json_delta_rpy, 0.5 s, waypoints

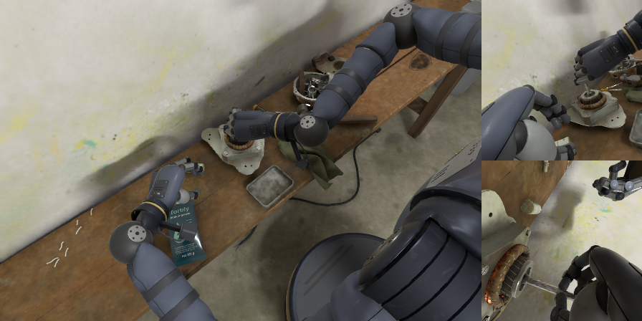R 562 76 129, 88 -27 -40, 29 96 0, 0, tips 18 36 106, 19 54 108, 7 45 63, -10 43 56, -22 42 51. L 483 264 126, 8 -57 -82, -66 58 -47, 27, tips 15 -26 125, 24 -67 126, 6 -67 126, -10 -41 66, -21 -39 60. Base. Camera 137 405 783, 41 -33 -85, -66 -75 -3

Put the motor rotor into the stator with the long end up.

{"right": {"position": {"x": -0.5, "y": 0.8, "z": -4.7}, "thumb": {"thumb_x": 2.0, "thumb_y": 19.0, "thumb_z": -11.1}, "index": {"index_x": 4.8, "index_y": -19.9, "index_z": -17.8}, "middle": {"middle_x": 0.0, "middle_y": -0.2, "middle_z": 0.2}, "ring": {"ring_x": -0.2, "ring_y": -0.4, "ring_z": -0.1}, "little": {"little_x": 0.7, "little_y": -0.8, "little_z": 0.7}}, "left": {"position": {"x": -0.4, "y": -0.1, "z": 0.4}, "thumb": {"thumb_x": 0.1, "thumb_y": 0.1, "thumb_z": 0.0}, "ring": {"ring_x": 0.0, "ring_y": -0.1, "ring_z": -0.2}, "little": {"little_x": 0.2, "little_y": -0.1, "little_z": -0.6}}, "base": {"forward": 0.0, "left": 0.1, "turn_left": 0.0}}
